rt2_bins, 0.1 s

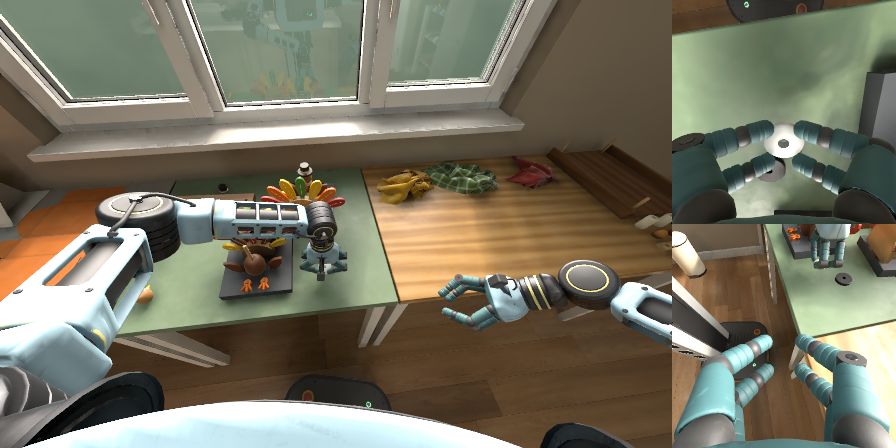R 324 -232 134, 2 73 -68, 100 -1 2, 23, tips 19 -20 131, 19 20 131, -19 20 131, -19 -20 131. L 438 69 33, 0 0 -100, -7 100 0, 16, tips 19 16 108, 19 -16 108, -19 -16 109, -19 16 108. Base. Camera 129 5 635, 62 6 -78, 9 -100 0

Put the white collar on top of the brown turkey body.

0 128 128 128 128 128 128 202 128 128 128 128 128 128 128 128 128 128 128 128 126 146 141 128 128 128 253 128 128 128 128 129 127 128 128 128 128 127 127 128 128 128
